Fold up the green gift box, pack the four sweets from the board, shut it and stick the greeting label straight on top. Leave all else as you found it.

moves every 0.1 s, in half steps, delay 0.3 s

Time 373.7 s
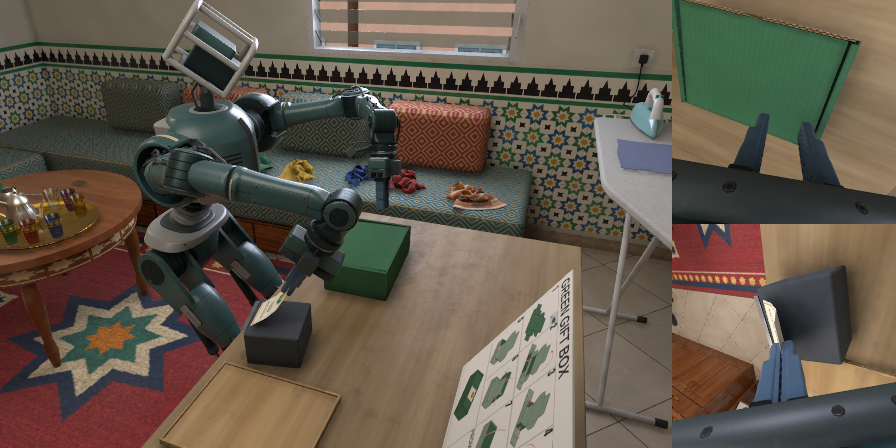C528 R471646458449585510583552483000e429590475 L525647548497594467535532588031e515602637

R482454512500500493500 L445498522479502509500e494520557
R490474507 L470500511489500505500
R496492502
R501500498500500500500
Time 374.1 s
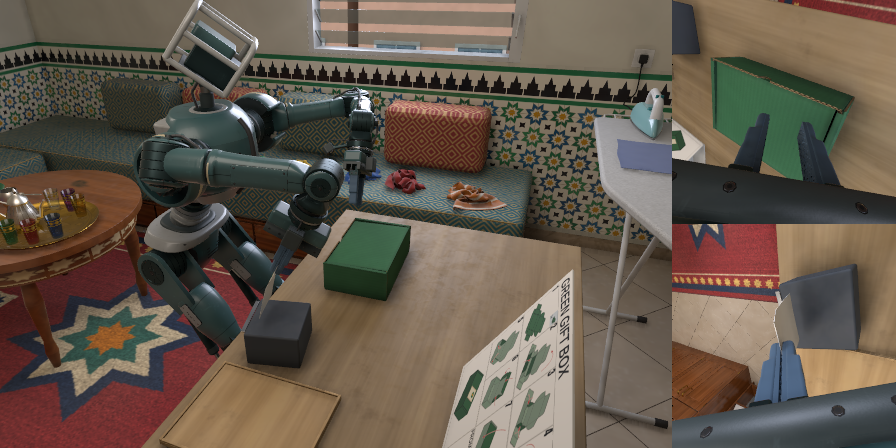C528 R467635460454588509587547483000e420585473 L509646555489583446533554577031e516608657

hold
R502500504
R514500525500502500500
R528500550500504500500
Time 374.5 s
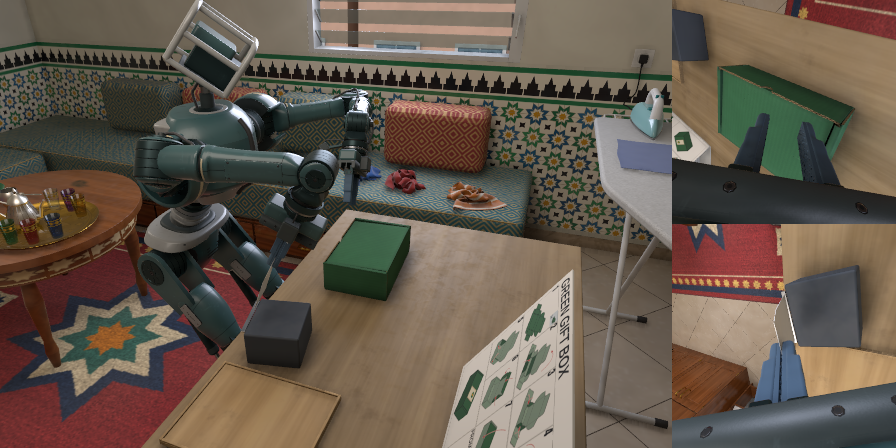C528 R466633461455589509587546483000e417583473 L506646555488582444532557576031e515609661

R542498575500506500500e533484519
R551498591500506500500e540480526
R554498596498506499500e547482531
R553498597500506500500
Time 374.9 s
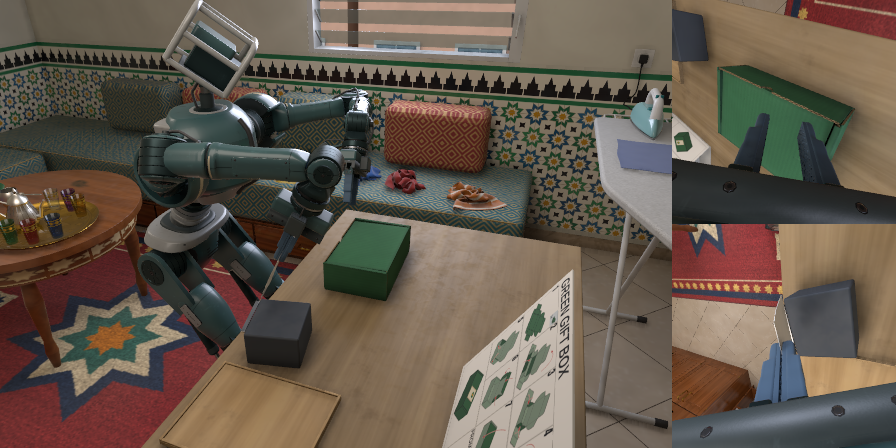C528 R470633468456589510587545481000e419583474 L506646555488582444532557576031e515609661

R556498597501508498500
R556498597501508498500
R554498596501508498500e553490543
R553498597501506498500e555490550
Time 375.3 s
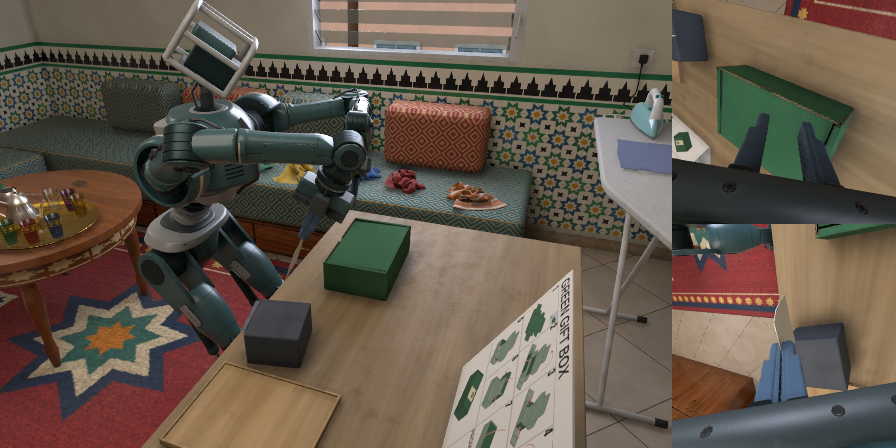C528 R481632488456589511586545477000e429579480 L506646555488582444532557576031e515609661

R554498596500506497500
R552498592500506500500
R544498576500506500500
R531500557501504498500
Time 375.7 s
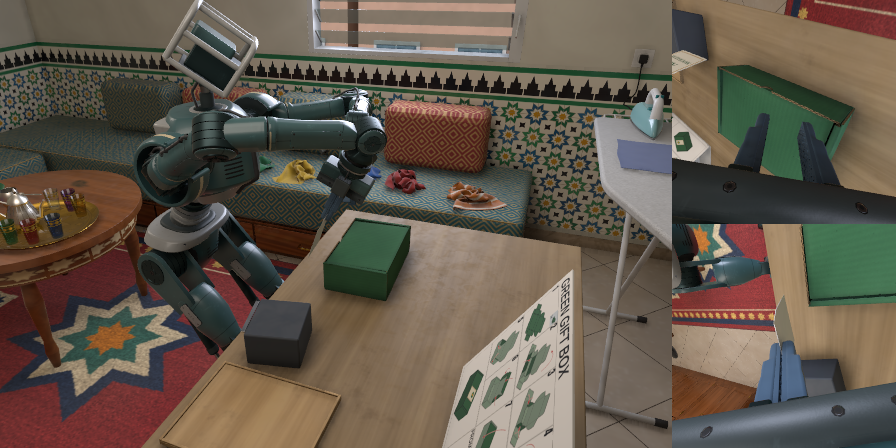C528 R493632508458590513585544473000e440578489 L506646555488582444532557576031e515609661

R515500531501502498500
hold
hold
hold
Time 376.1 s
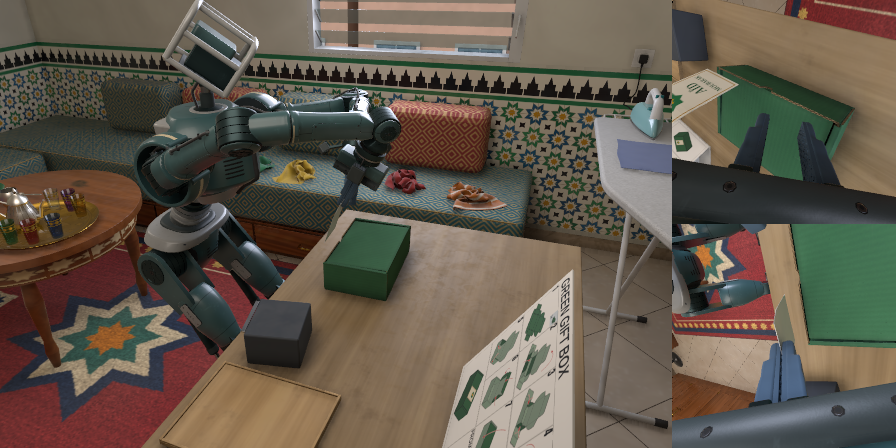C528 R501631523458590515585544470000e450579499 L506646555488582444532557576031e515609661

hold
hold
B504505500
B511514500
L502502501499500502500 B517522500
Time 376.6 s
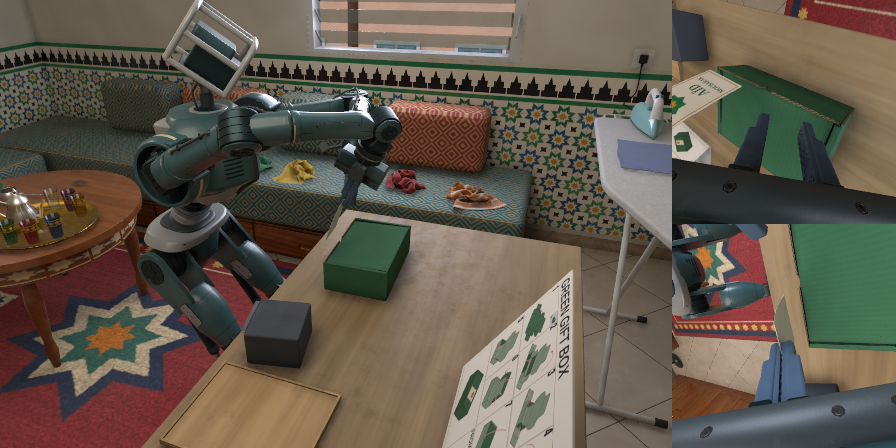C528 R501631523458590515584544470000e450579499 L506646555488582444532557576031e515609661

L503502502 B520525500
B519524499
B515519499
B508510500
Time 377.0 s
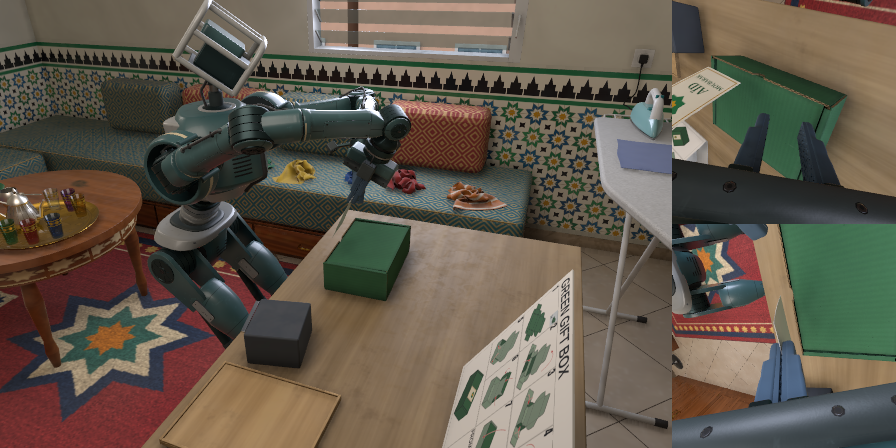C528 R508631527459590515585544470000e456579502 L513646559487582444532557576031e520609664

hold
hold
hold
hold
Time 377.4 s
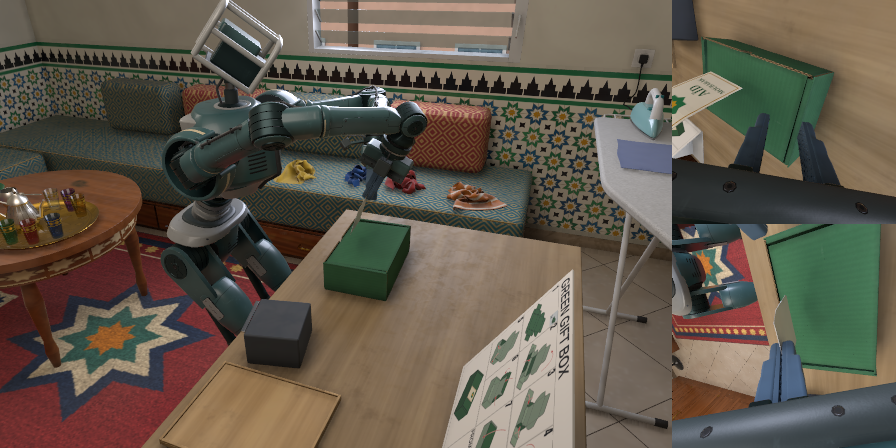C528 R516632532458590515584544470000e465579507 L521646564487581443532557575031e529610669

hold
hold
R495520504
R490538507497500500500
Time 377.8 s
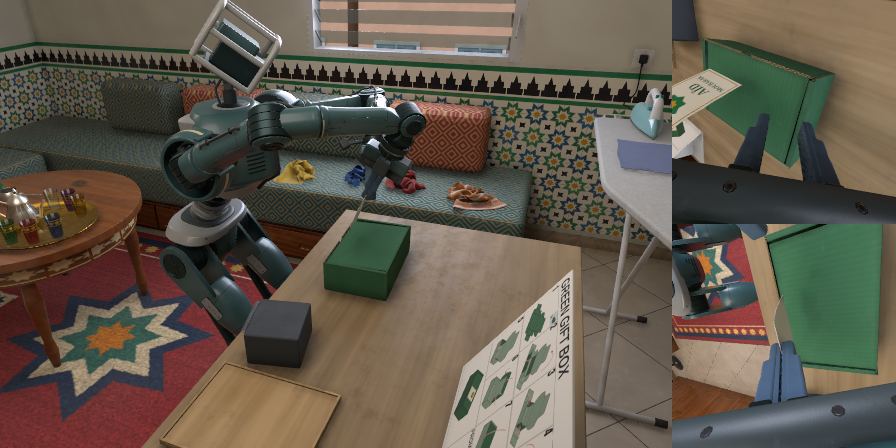C528 R515631531458590515584544470000e464579507 L520646563487582444532557575031e529610669

R490542507
R494534505497502500500
R503526500
R511520495
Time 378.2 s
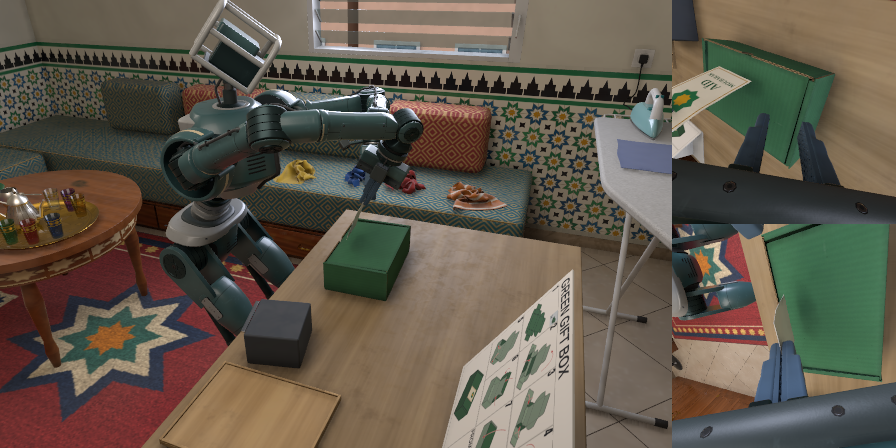C528 R514636532458590514584544469000e464580506 L520646563487582444532557575031e529610669

R520516492
R523518492 L498500496
R526522491 L487502473
R524526490 L477506446
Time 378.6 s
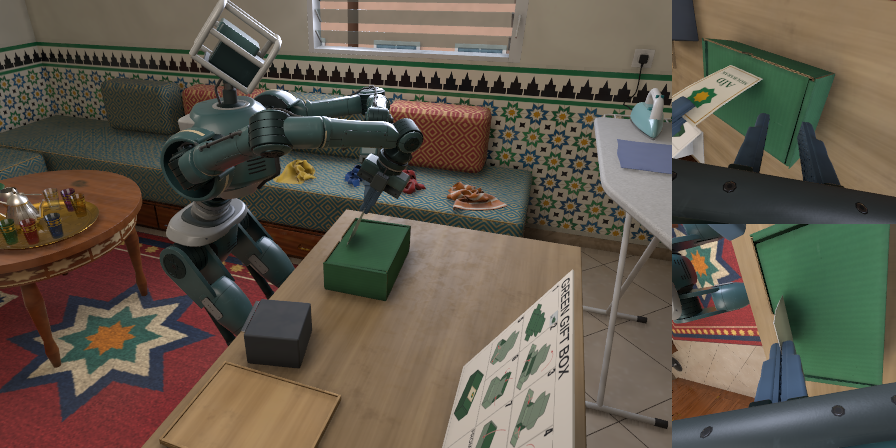C528 R515642532458590514584544468000e465582505 L520646563487582444532557575031e529610669

R524530490 L466508421500502500500
R523532492 L461510410
R520532492 L467510419500502500500e499492416
R517534493 L473512434
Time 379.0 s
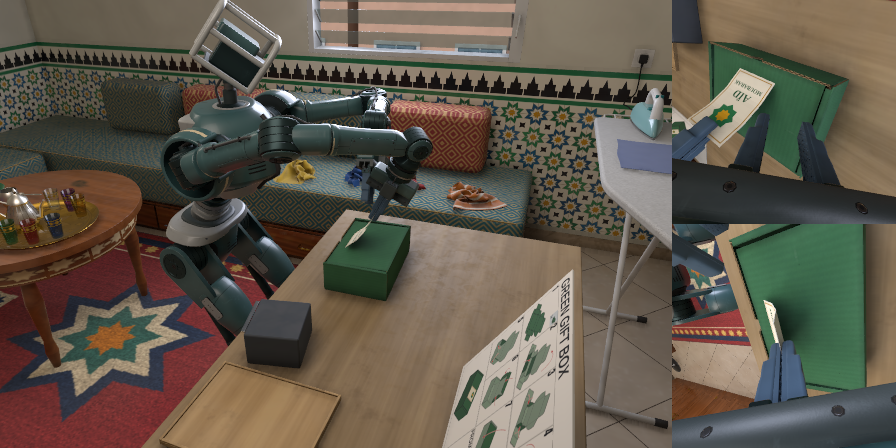C528 R520646530458590514584544468000e469586508 L517647556487582444532557575031e530609663

R514534495 L481514444
R511530498 L485520449498500499500
R507518497 L488518455
L489516460
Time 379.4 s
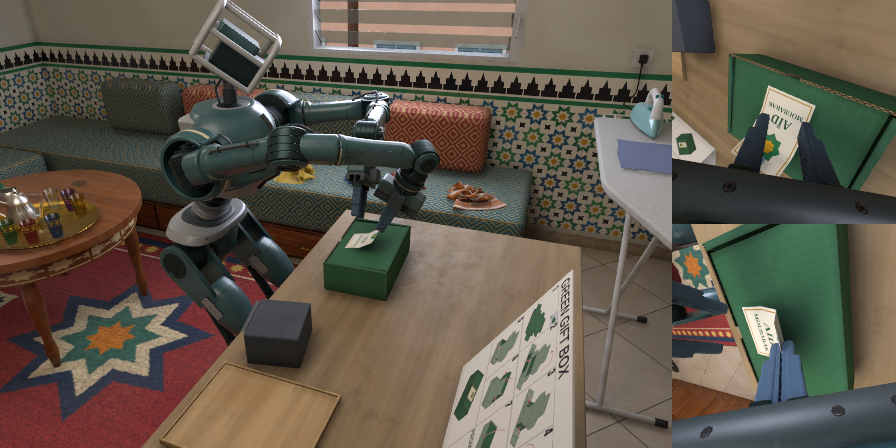C528 R524653528458590514584544468000e473592510 L510649540486582444533557575031e530608646

L493510475
R500500500
hold
hold
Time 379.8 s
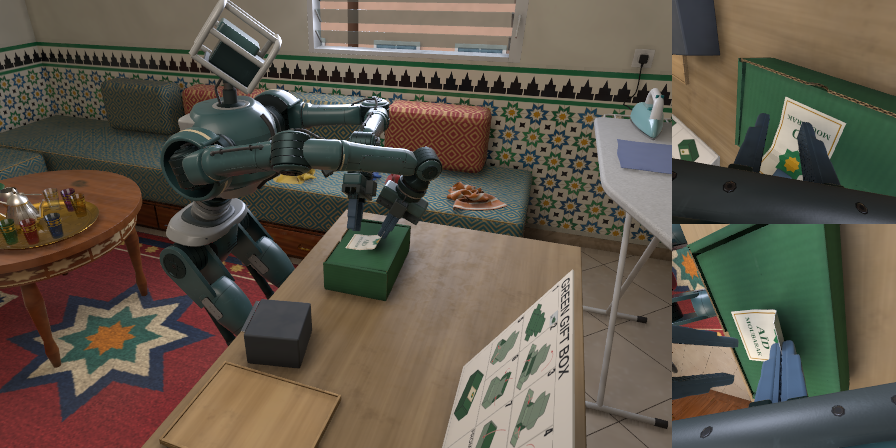C528 R525656528458590514584544468000e474595511 L507653530486582444533557575031e529610636

L503512500
L504524498
L507530497
L506528499
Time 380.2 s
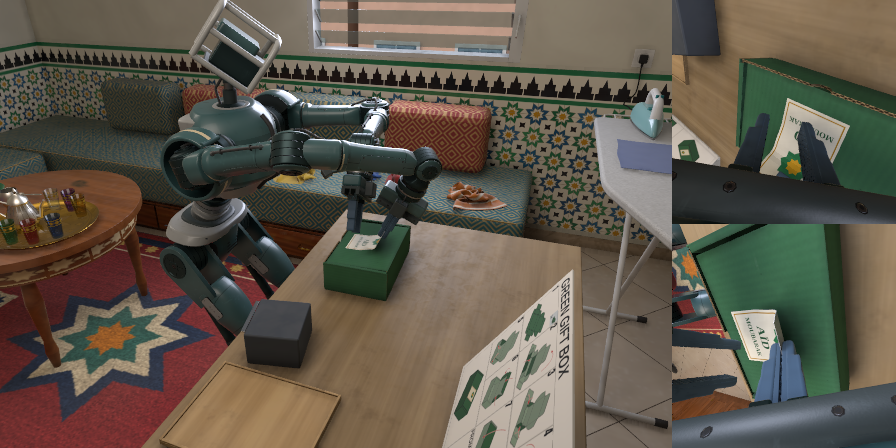C528 R525657528458590514584544468000e474595511 L507653530486581444533557575031e528611635

L503518500
R500500500500500500522
hold
hold
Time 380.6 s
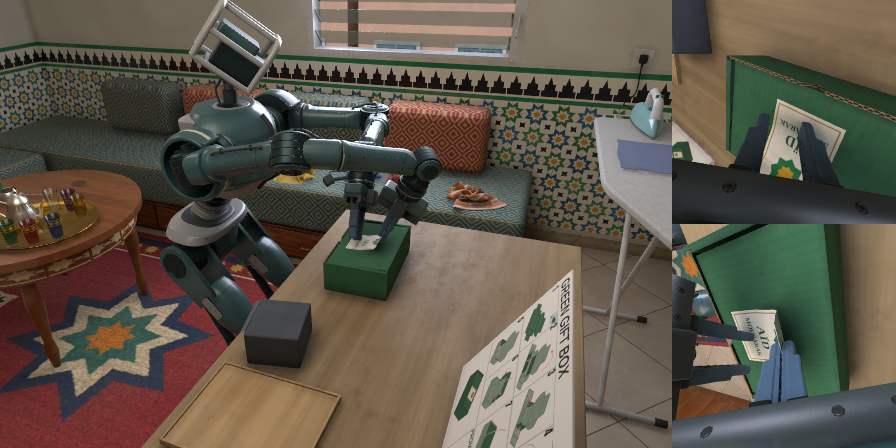C528 R525656528458590514584544468000e474595511 L508659530486581443533558575030e529614635

hold
hold
hold
R503498500
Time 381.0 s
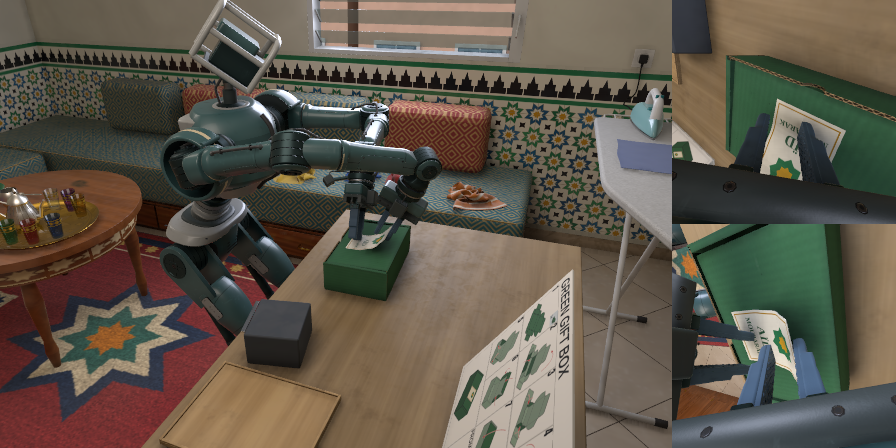C528 R525656528458590514584544468022e474595511 L508659530486581443533558575030e529614635

R514492495497500493500
R524486490495500486500
R528476488492500480500
R525472489492498477540e484462498
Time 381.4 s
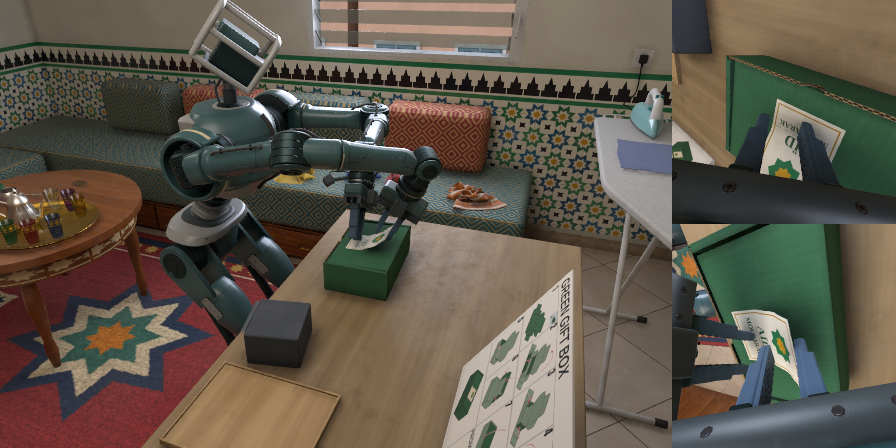C528 R525656528459590513584543468022e475595511 L508659530486581443533558575030e529614635

R516470484492496480540e479462492
R504476478494494484540
R485480459498488486540
R469480441500482490534
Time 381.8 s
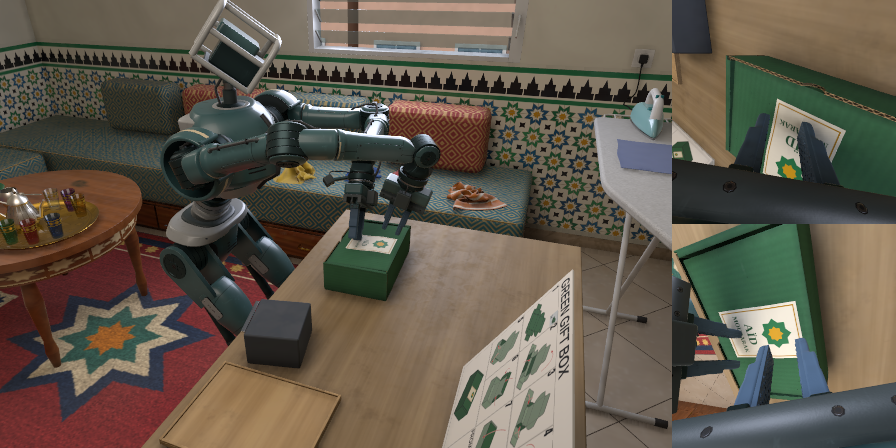C528 R531651526472596508590529467029e473590511 L508659530486581443533558575030e529614635

R456480424500476490500
R452478416501470488500
R447478413501470488500e422482441
R447478413501470488500e422496441 Le500494497
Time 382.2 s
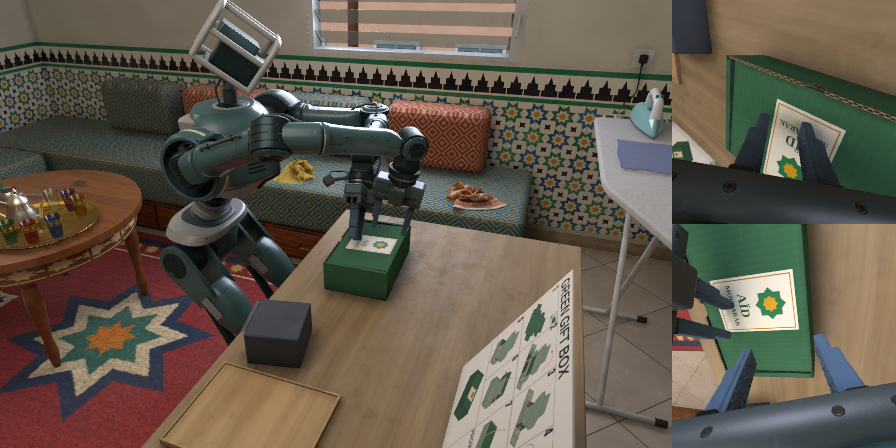C528 R527647516480598504595520476065e465584504 L508659530486581443533558575030e529614635

R447478413499470487500e420510440
R448476411499470487500
R450476412500470490500
R451478418500470490500
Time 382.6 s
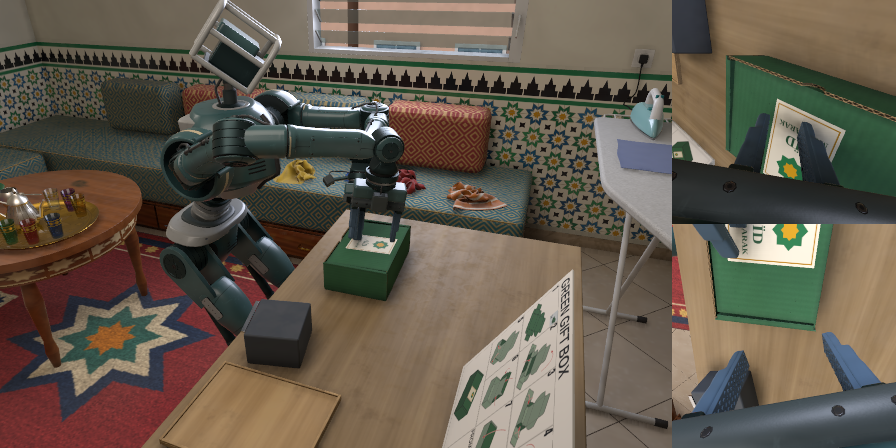C528 R516642498489599502599511498076e449581491 L508659530486581443533558575030e529614635

R459484434500476490500
R469488451500484493500
R485494472500492497500
R497498490
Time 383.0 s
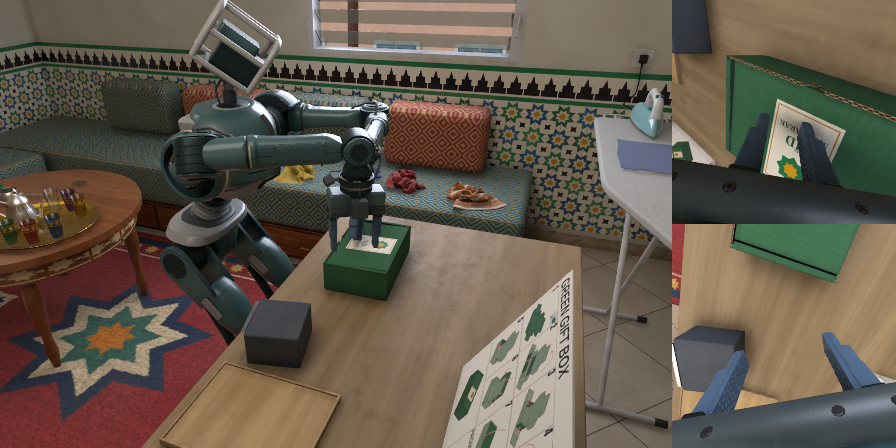C528 R505637480498600500598502519076e433584481 L508659530486581443533558575030e529613635

hold
hold
hold
hold
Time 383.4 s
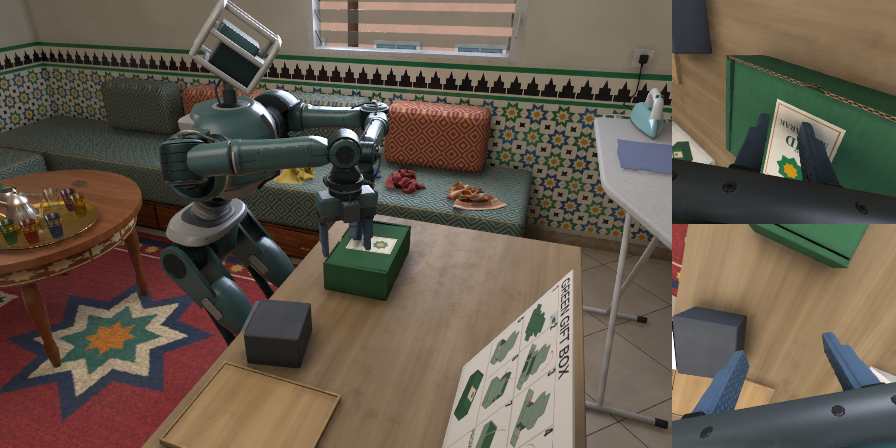C528 R502636476500600500597500525076e427586478 L508659530486581443533558575030e529613635

hold
R501502498
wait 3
L503490500503500500500
L503476500504500498500
L503476500508500496500
L500488503515498493500
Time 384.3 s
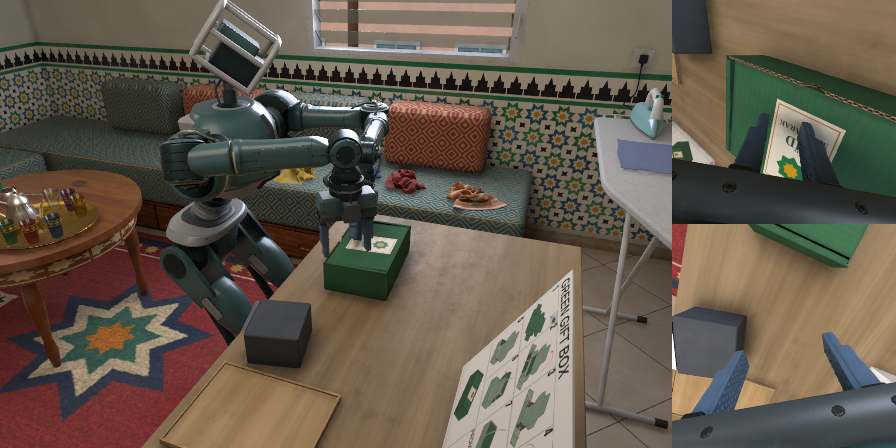C528 R502636476500600500597500524076e427586478 L508659530486581444533557575030e529613635

L500500503523498492500
L502504504530496489500
L504508505534496487500
L504506505534496487500
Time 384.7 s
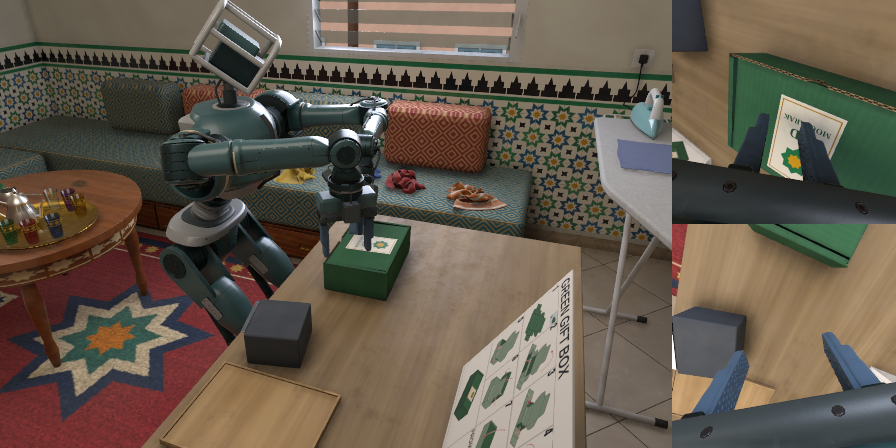C528 R502636475500600500597500524076e427586478 L509655530490586451535550580031e528609632

L504506505534498487500
L503504507532498486500
L503502507531496488500e466476448
L504502505528496488500
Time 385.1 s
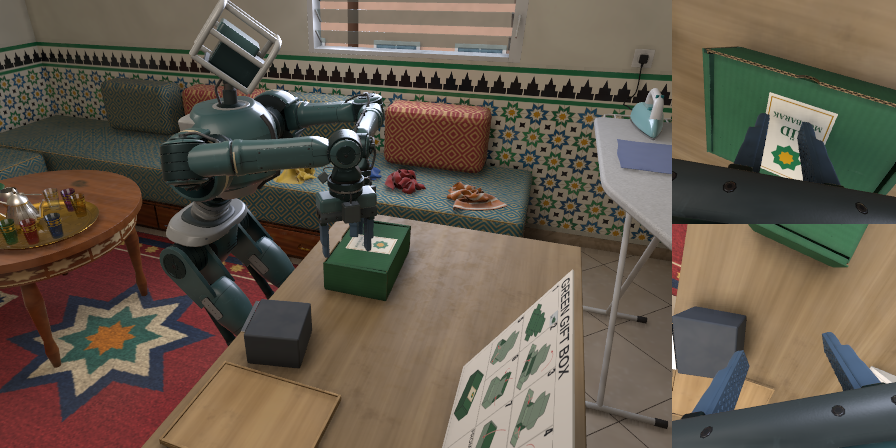C528 R502636475500600500597500524076e427586478 L509656531498596472536526590031e523603622

L503510502520498492500
L500520503511500495500
L500530503504500498500
L500534500
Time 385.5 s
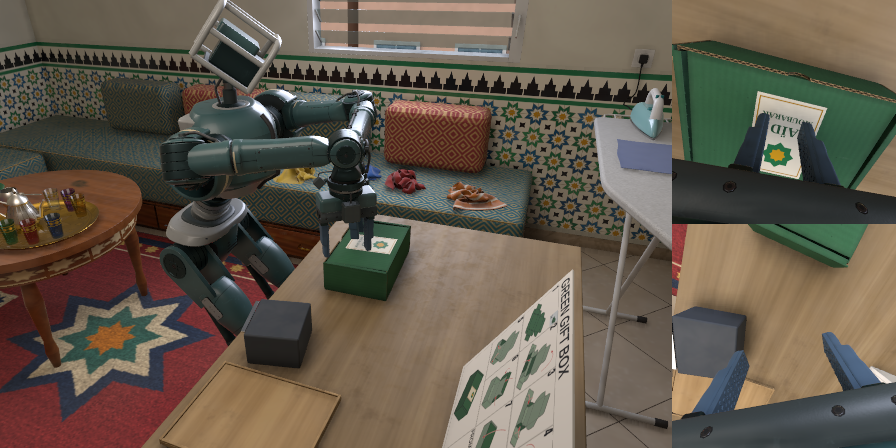C528 R502636475500600500597500524076e427586478 L510657532507600494535504593031e516599611

L500524500
L500508500
L500496500
L503482500
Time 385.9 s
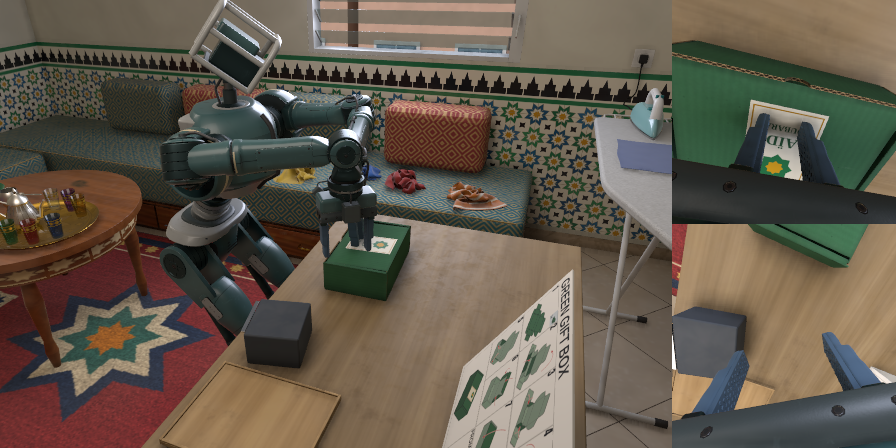C528 R502636476500600500597500524076e427586478 L510662532508600497535500594030e515601609

L511478495
L519484494
L531492488
L541498485
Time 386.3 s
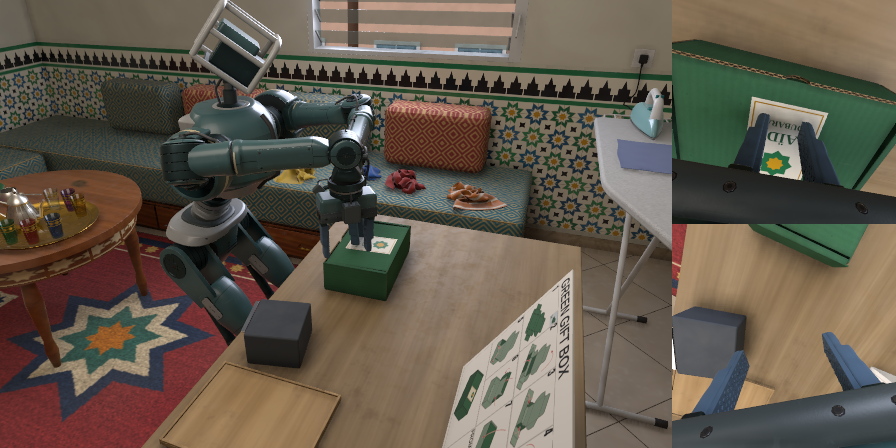C528 R502636475500600500597500524076e427586478 L510660532508600497535500594031e515601609

L535506486
L521512491
L510522497e497506493
L503526500
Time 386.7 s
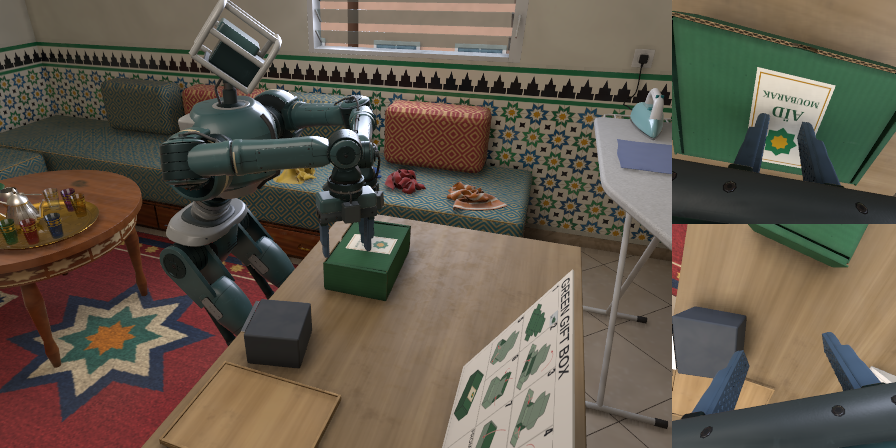C528 R502636475500600500597500524076e427586478 L517659530508600497535500594031e514601607

L500518500
L500510500
L501498498
L503484500
